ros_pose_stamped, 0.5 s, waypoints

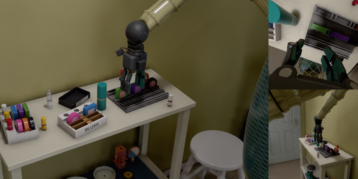R 684 -86 106, 1 1 -100, -33 -95 -1, 63. Base. Camera -4 1143 953, 41 -75 -52, -85 -52 6
pose: {position: {x: 0.6841, y: -0.0864, z: 0.1056}, orientation: {x: -0.986, y: 0.165, z: -0.002, w: 0.004}}
gripper: {position: 0.0628}
base: {forward: 0.0000, left: 0.0000, turn_left: 0.000}

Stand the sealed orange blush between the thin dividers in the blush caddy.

pose: {position: {x: 0.7231, y: -0.2740, z: 0.0920}, orientation: {x: -0.981, y: 0.194, z: 0.001, w: -0.001}}
base: {forward: 0.0001, left: 0.0000, turn_left: 0.000}
